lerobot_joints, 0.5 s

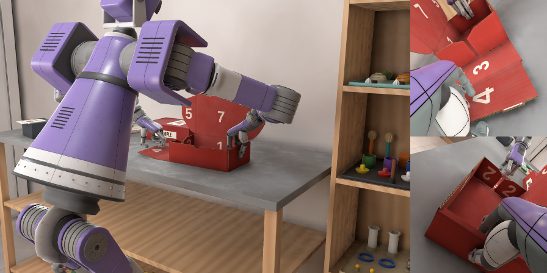R joints 90 38 -76 79 103 -64 -63, 526 -98 46, 2 0 -100, -4 100 0, 4, tips 15 35 124, 22 53 123, 5 54 121, -11 43 54. L joints 76 57 -63 70 115 -63 -81, 519 300 11, 5 -7 -100, -25 96 -8, 29, tips 17 -17 107, 16 -78 107, 6 -44 74, -10 -40 66. Torso joints 439. Base. Camera -741 -844 433, 80 56 -21, 58 -82 1
{"right_j1.pos": 90.0, "right_j2.pos": 37.7, "right_j3.pos": -75.7, "right_j4.pos": 78.6, "right_j5.pos": 102.7, "right_j6.pos": -63.5, "right_j7.pos": -62.7, "right_grip.pos": 4, "right_thumb_x.pos": 15.1, "right_thumb_y.pos": 34.7, "right_thumb_z.pos": 124.3, "right_index_x.pos": 21.8, "right_index_y.pos": 53.1, "right_index_z.pos": 122.9, "right_middle_x.pos": 4.9, "right_middle_y.pos": 53.6, "right_middle_z.pos": 121.5, "right_ring_x.pos": -10.5, "right_ring_y.pos": 43.1, "right_ring_z.pos": 53.9, "left_j1.pos": 76.0, "left_j2.pos": 56.6, "left_j3.pos": -63.0, "left_j4.pos": 69.6, "left_j5.pos": 115.0, "left_j6.pos": -62.6, "left_j7.pos": -80.9, "left_grip.pos": 30, "left_thumb_x.pos": 16.5, "left_thumb_y.pos": -17.0, "left_thumb_z.pos": 106.5, "left_index_x.pos": 16.2, "left_index_y.pos": -77.7, "left_index_z.pos": 107.1, "left_middle_x.pos": 5.9, "left_middle_y.pos": -43.7, "left_middle_z.pos": 74.2, "left_ring_x.pos": -9.5, "left_ring_y.pos": -40.3, "left_ring_z.pos": 65.9, "t1.pos": 438.9, "forward.pos": 0.0, "left.pos": 0.0, "turn_left.pos": 0.0}

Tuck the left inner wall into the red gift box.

{"right_j1.pos": 88.8, "right_j2.pos": 36.6, "right_j3.pos": -75.9, "right_j4.pos": 75.8, "right_j5.pos": 103.5, "right_j6.pos": -63.7, "right_j7.pos": -64.3, "right_grip.pos": 0, "right_thumb_x.pos": 19.3, "right_thumb_y.pos": 70.3, "right_thumb_z.pos": 106.8, "right_index_x.pos": 20.5, "right_index_y.pos": 43.6, "right_index_z.pos": 118.7, "right_middle_x.pos": 5.0, "right_middle_y.pos": 46.6, "right_middle_z.pos": 118.6, "right_ring_x.pos": -10.5, "right_ring_y.pos": 42.7, "right_ring_z.pos": 56.5, "left_j1.pos": 72.2, "left_j2.pos": 53.4, "left_j3.pos": -59.0, "left_j4.pos": 65.8, "left_j5.pos": 122.1, "left_j6.pos": -63.3, "left_j7.pos": -86.4, "left_grip.pos": 30, "left_thumb_x.pos": 16.4, "left_thumb_y.pos": -16.3, "left_thumb_z.pos": 106.6, "left_index_x.pos": 16.2, "left_index_y.pos": -77.7, "left_index_z.pos": 107.1, "left_middle_x.pos": 6.5, "left_middle_y.pos": -43.1, "left_middle_z.pos": 74.2, "left_ring_x.pos": -9.5, "left_ring_y.pos": -40.3, "left_ring_z.pos": 66.0, "t1.pos": 438.2, "forward.pos": 0.0, "left.pos": 0.1, "turn_left.pos": 0.0}
